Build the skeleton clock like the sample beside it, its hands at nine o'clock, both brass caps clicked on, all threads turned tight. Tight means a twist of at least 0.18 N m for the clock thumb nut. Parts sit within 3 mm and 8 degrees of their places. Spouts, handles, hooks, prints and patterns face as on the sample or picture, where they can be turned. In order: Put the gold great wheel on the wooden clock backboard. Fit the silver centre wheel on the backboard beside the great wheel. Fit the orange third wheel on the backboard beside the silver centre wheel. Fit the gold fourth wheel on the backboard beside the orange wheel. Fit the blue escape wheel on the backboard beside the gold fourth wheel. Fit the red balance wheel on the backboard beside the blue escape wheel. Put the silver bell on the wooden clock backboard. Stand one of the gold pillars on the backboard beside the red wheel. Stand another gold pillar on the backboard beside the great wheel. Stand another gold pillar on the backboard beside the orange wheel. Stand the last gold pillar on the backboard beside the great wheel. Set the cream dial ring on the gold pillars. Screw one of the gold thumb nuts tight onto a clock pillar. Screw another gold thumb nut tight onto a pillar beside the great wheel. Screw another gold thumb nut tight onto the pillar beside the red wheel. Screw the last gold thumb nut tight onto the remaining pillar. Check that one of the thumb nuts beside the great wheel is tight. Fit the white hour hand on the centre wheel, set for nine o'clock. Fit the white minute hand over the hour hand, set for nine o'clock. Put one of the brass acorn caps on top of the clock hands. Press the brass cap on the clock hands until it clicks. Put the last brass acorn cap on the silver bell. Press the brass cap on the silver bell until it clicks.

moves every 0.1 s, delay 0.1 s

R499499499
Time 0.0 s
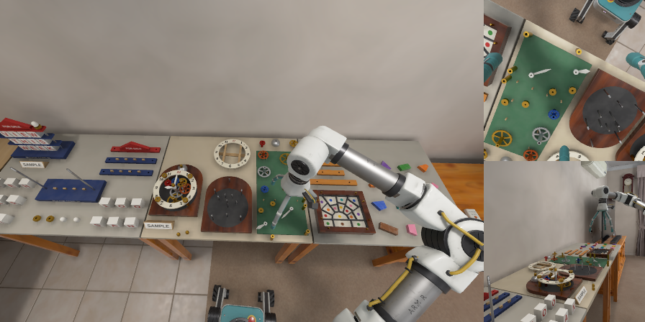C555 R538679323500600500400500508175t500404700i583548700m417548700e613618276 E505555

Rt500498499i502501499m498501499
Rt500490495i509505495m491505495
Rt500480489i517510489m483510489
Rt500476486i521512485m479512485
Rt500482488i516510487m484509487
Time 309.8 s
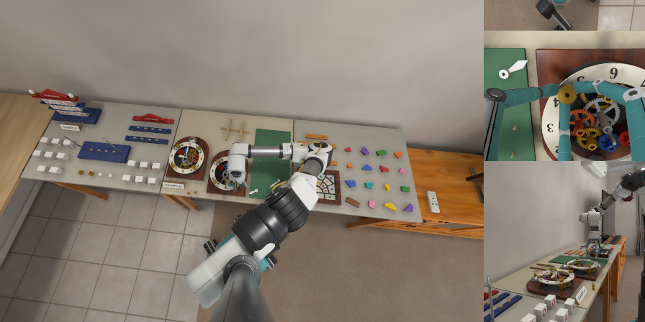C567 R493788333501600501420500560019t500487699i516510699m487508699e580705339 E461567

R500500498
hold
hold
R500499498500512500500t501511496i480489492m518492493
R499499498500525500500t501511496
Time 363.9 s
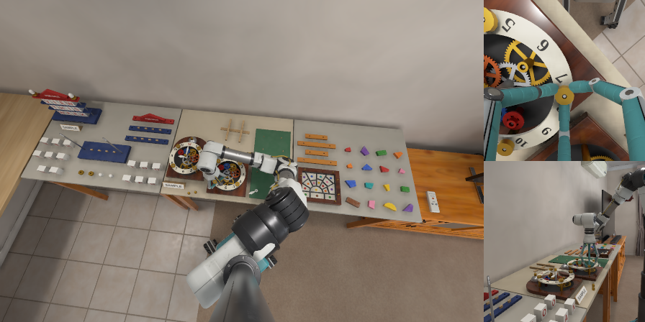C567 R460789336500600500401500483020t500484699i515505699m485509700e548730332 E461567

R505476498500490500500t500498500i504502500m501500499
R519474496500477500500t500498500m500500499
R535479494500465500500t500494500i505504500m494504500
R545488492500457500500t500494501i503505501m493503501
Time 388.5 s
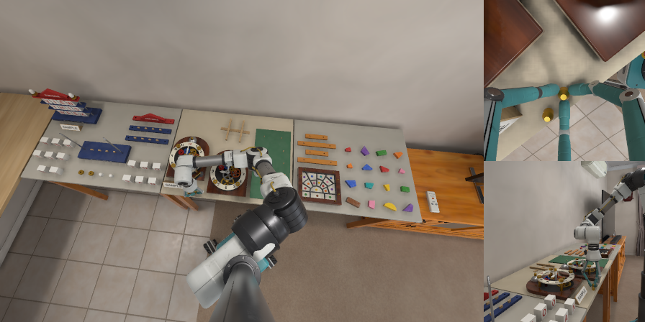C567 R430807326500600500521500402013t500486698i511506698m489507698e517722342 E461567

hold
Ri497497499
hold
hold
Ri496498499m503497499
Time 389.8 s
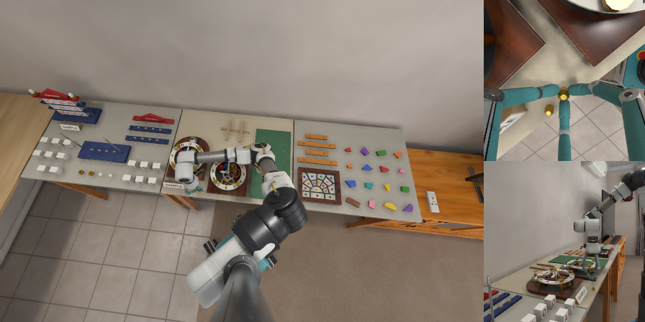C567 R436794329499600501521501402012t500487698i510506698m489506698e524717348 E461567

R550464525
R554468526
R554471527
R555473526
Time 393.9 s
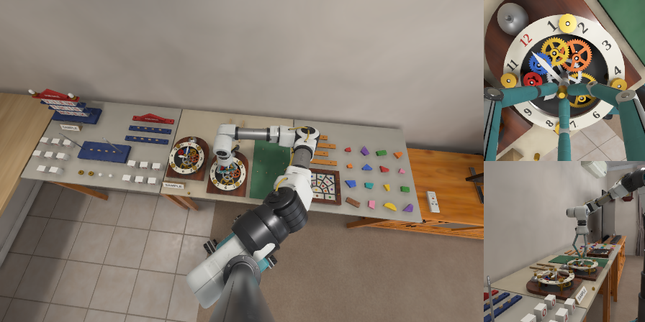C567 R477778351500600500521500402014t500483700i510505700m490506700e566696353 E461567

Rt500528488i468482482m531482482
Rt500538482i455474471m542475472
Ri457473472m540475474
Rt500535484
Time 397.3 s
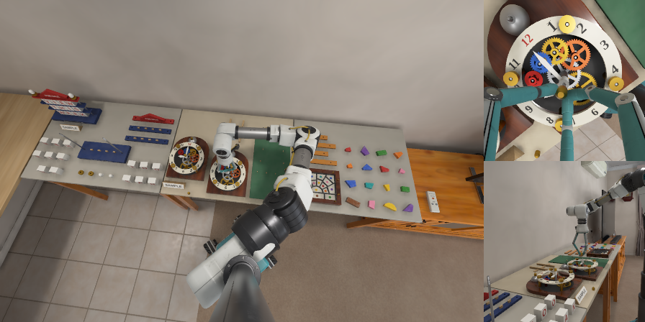C567 R477775351500600500521500402006t500484698i503506697m499506696e566696353 E461567

R499503498503500500500
R499504496504500499500
R499504496504500499500
R499504495505500499500
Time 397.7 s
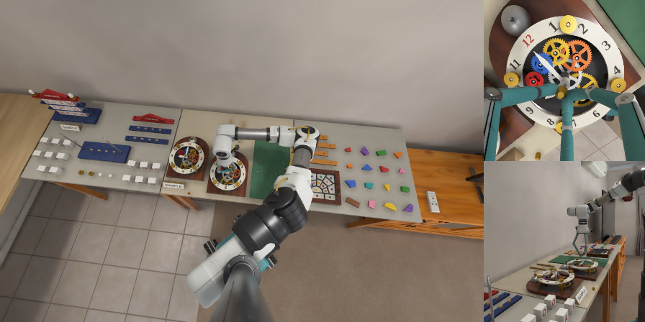C567 R477776351501600503521503402006t500484698i503506697m499506696e565697353 E461567

R499505496505500500500
R500505496505500500500
R500505496505500499500
R500504496505500499500
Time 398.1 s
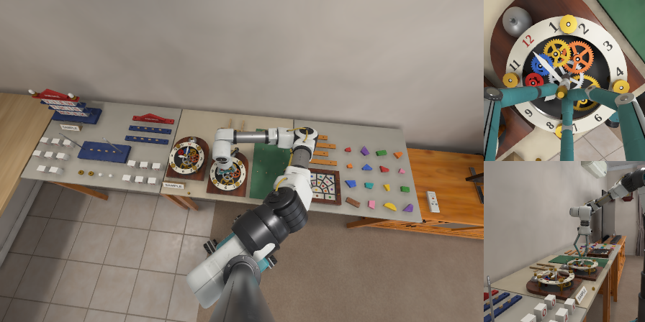C567 R477778350501600509521509403006t500484698i502506697m499506696e564698353 E461567

R499504497504500499500
R500504497
R500505498502500500500i475479485m522482487
R500505498e502497500
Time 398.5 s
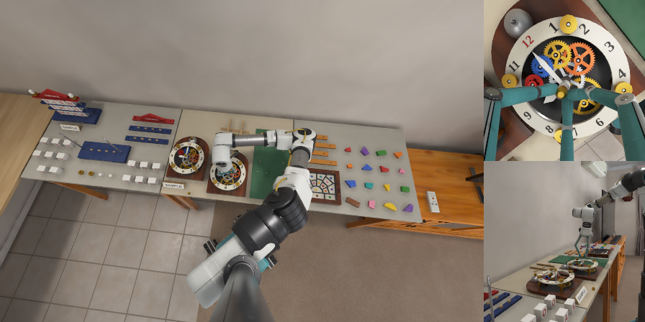C567 R477780350502599513521513403006t500484698i502506697m499506696e563699352 E461567

R499505499
R499504499
R500504499
R500503499t500529489i473477483m525481486
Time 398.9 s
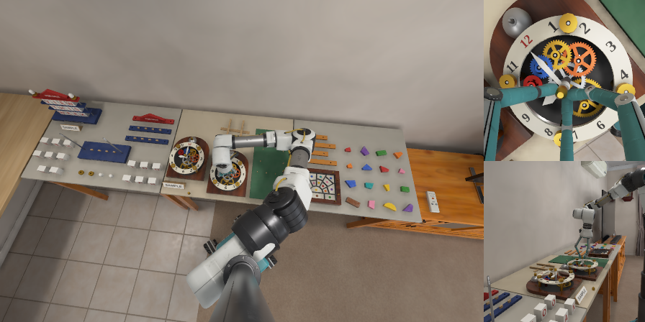C567 R477782350502599514521514403006t500484698i502506697m498505696e563699353 E461567

R500503499t500532486i469475479m529479482
Rt500536484i466473475m533477478
Rt500537483i464472474m535477477
hold
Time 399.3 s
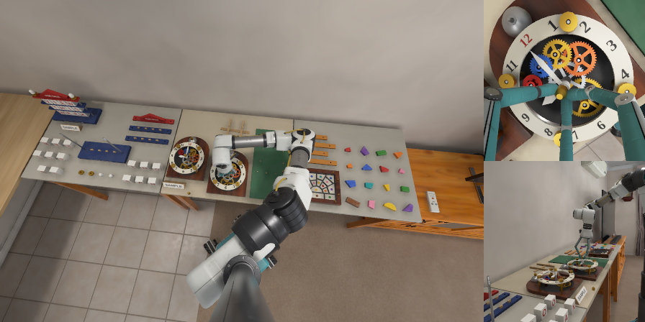C567 R477783350502599514521514403005t500485698i502506697m498505696e563700353 E461567

Rt500534485i467476478m532479480
Rt500530488i471478482m528481484
Rt500515495i485488492m515490493
Rt500500499i500499500m500499500
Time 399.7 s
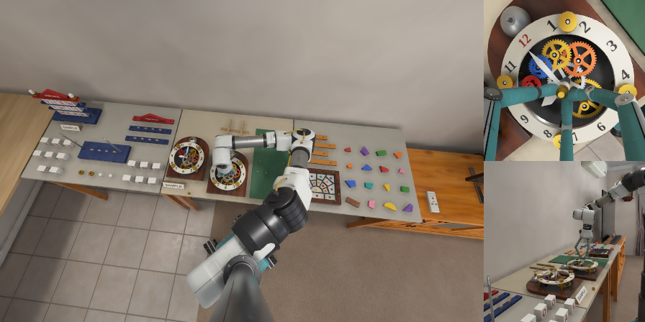C567 R477784350502599514521514403005t500485698i502506697m498505696e563700352 E461567

Rt500499500i501500500m499500500
Rt500499500i501500500m499500500
Rt500499500i502500500m498500500
R500499499t500498500i503500500m498500500
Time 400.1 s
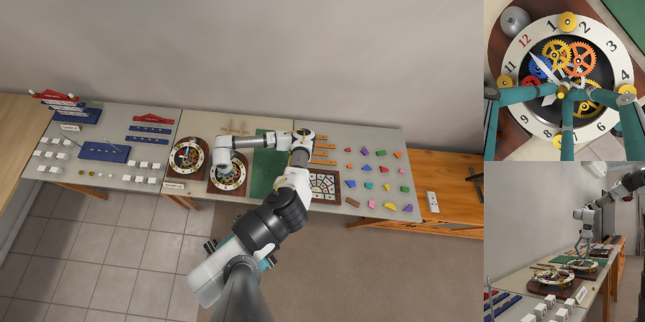C567 R477784350502599514521514403010t500482698i503508697m497507696e563700352 E461567

Rt500491500i515505501m485505501
Rt500491501i518505502m484505502
Rt500495501i515504502
Rt500501501i505501501m495501502
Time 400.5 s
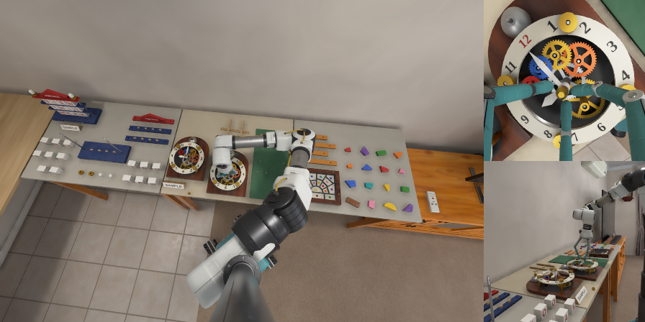C567 R477784350502599514521514403034t500473699i519512699m483511698e563700352 E461567

Rt500503500m498500501
Ri499499500
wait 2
R500497499499500500500
R500494500497500500500
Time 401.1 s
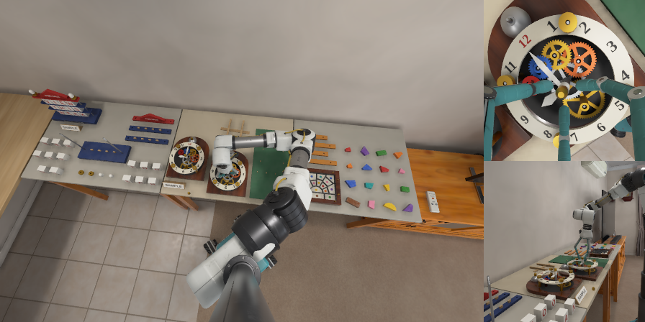C567 R477784350502599514521514403035t500476699i521512699m480512699e563700352 E461567

R500491502495500501500
R500491502495500501500
R501491502495500501500
R501491502495500501500
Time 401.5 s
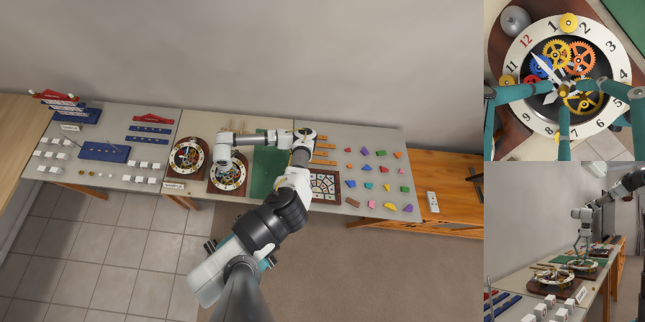C567 R477781350501600509521509403035t500476699i521512699m480512699e564698353 E461567

R500490502494500501500
R500491502494500501500
R500492501495500500500
hold
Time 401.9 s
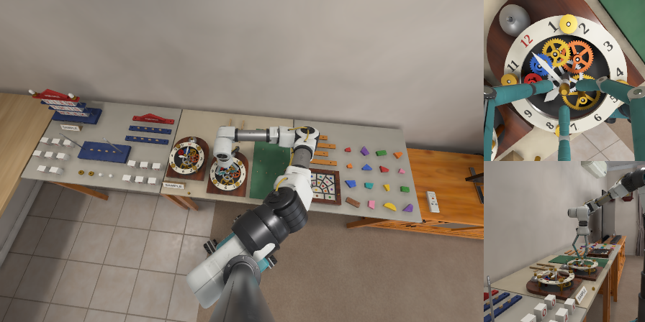C567 R477779351500600502521502402035t500476699i521512699m480512699e566696353 E461567

hold
hold
Rt500502500i498499500m502499500
R500499498t500504500i496498500m504498500
R500500498t500504500
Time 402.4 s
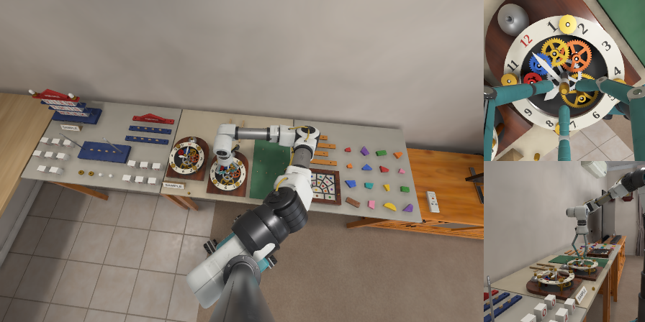C567 R478778351500600500521500402031t500478699i519511699m481511699e566696353 E461567

Rt500504500i496498500m504498500
Rt500504500i496498500m504498500
Rt500504500i496498500m504498500
Rt500504500i496498500m504498500
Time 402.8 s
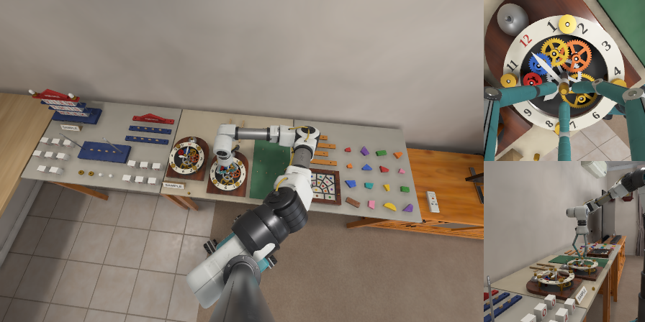C567 R478778351500600500521500402020t500483699i514508699m486508699e566696353 E461567

Rt500504500i496498500m504498500
Rt500504500i496498500m504498500
Rt500504500i496498500m504498500
Rt500504500i496498500m504497500
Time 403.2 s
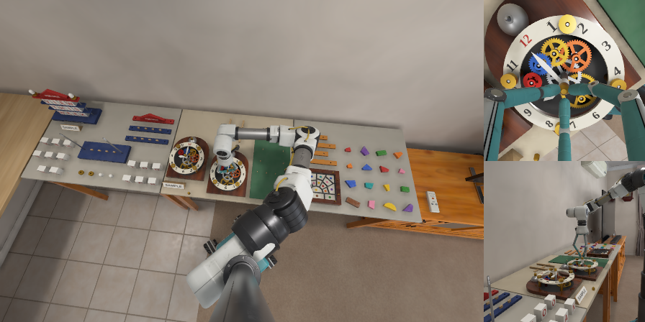C567 R478778351500600500521500402010t500488699i510506699m491506699e566696353 E461567

Rt500504500i496498500m504497500
Rt500504500i496497500m504497500
Rt500504500i496497500m504498500
Rt500504500i496497500m504498500
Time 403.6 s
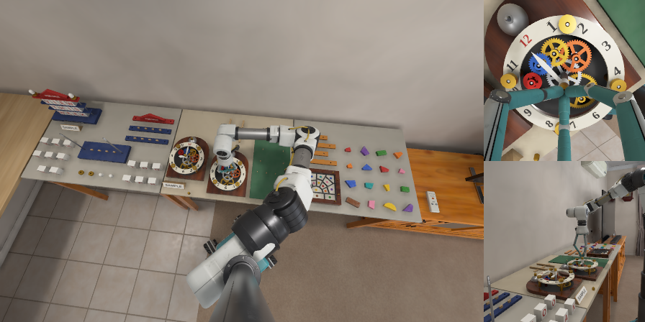C567 R478778351500600500521500402001t500493699i506503700m495503700e566696353 E461567

Rt500505500
Rt500505498i493496497m507496497
Rt500505498m508496497
Rt500505498i492495497m508495497
hold
hold
Ri493496497
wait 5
R500501498
R500503498
R500505498
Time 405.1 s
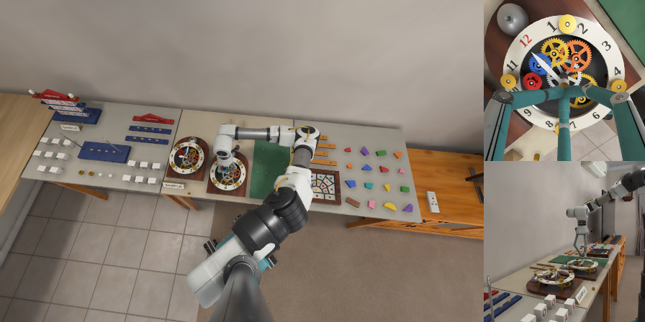C567 R478778351500600500521500402000t500494700i505503700m495502700e566696353 E461567

R500506499
R500507499t500508497i489494495m511494495
R500509499
R501511499t500508497m511494496
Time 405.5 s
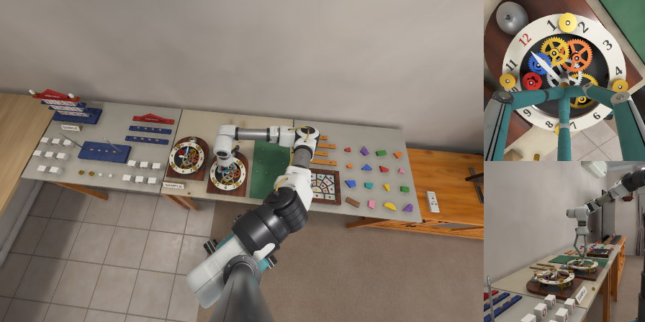C567 R477779352500600500521500402000t500495699i505503699m496503699e565696354 E461567

R501513499
R501515499
R501517499
hold
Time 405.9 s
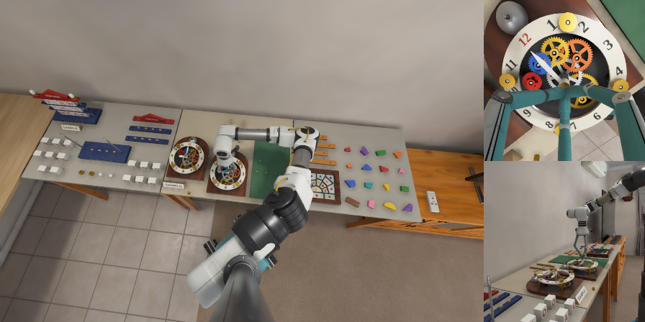C567 R477780353499600500521500402000t500495699i505503699m496503699e565697354 E461567

hold
R501511500
R501506499
R501500499
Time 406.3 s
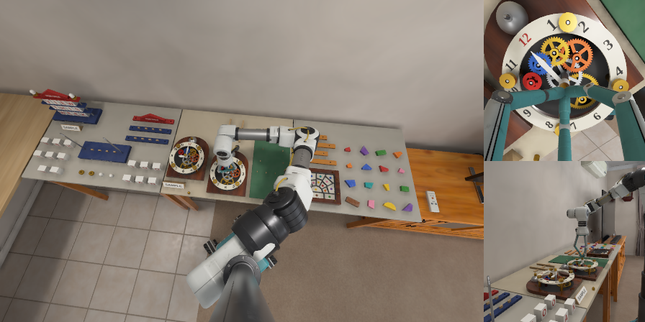C567 R477779353499600500521500402000t500495699i505503699m496503699e565697354 E461567

R501495499
R501489499i489494496
R500486499
R500488498t500509497i488493495m512493495
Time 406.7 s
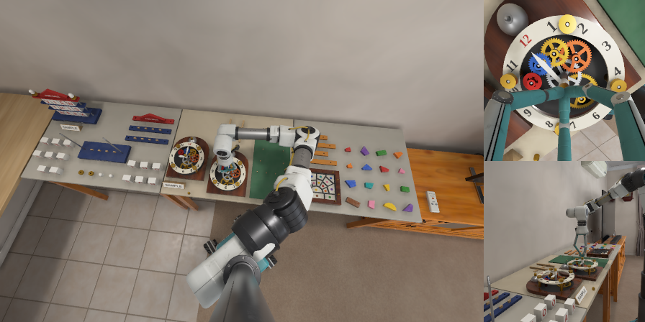C567 R478777351500600500521500402000t500495699i505503700m496503700e566696353 E461567

Rt500510497i486492495m514492494
R500497498t500511496i485491494m515491493
Rt500512496i484491493m517490493
Rt500513495i482490492m518490492
R498498498t500510496i487493494m513492494
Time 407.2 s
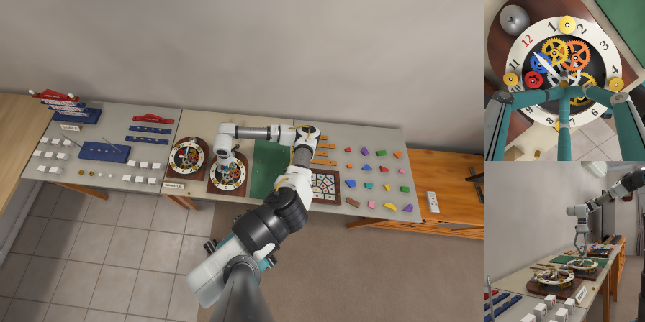C567 R478775351500600500521500402000t500495699i504502700m496502700e566695353 E461567

R490495494t500503498i493496496m507496496
R479494489t500492499i505502498m495503498
R464499482t500485500i513507499m487508499
R452507477
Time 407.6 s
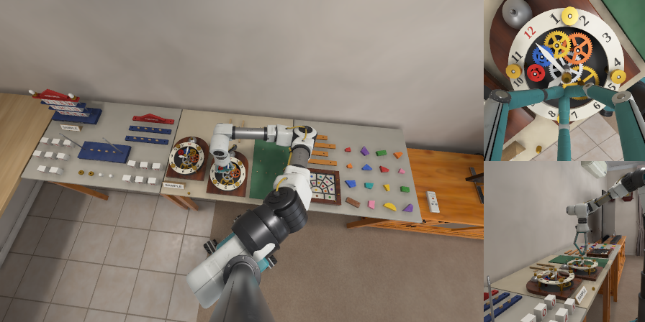C567 R471774348500600500521500402008t500488698i509504698m492505698e559698354 E461567

R445514474i509506501m491506501
R444518473i503502501
R445520473m499500500
R445520474
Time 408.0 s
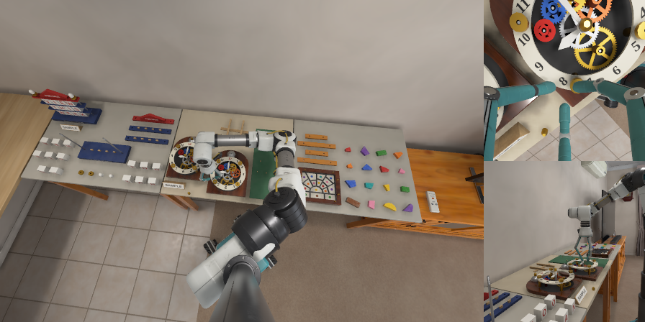C567 R452780339501600500521499402028t500480699i518510700m483510699e539708353 E461567

R445521474
R445522474
R446524474
R449524475
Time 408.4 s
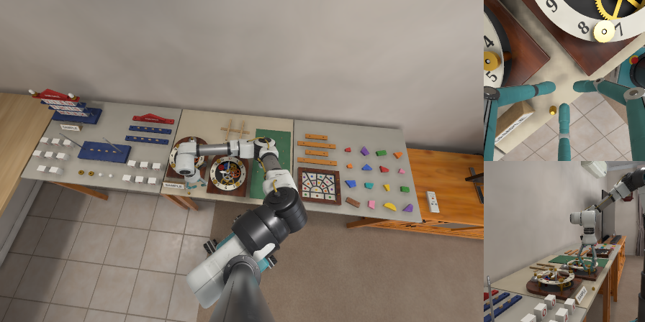C567 R432789330501600500521499402028t500480699i518510700m483510699e519715348 E461567

R458523479
R469521484
R482514491
hold
